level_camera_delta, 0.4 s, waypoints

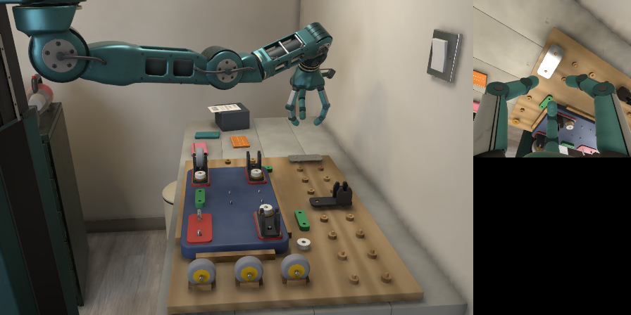R 193 368 1129, 0 100 0, 6 0 -100, 50, tips 0 -34 152, 29 17 153, -29 17 152. Base. Camera 1323, -1 40 92, 100 1 0

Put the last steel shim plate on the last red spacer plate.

R500588500500500500501t500499500i501500500m499501500 B500500500
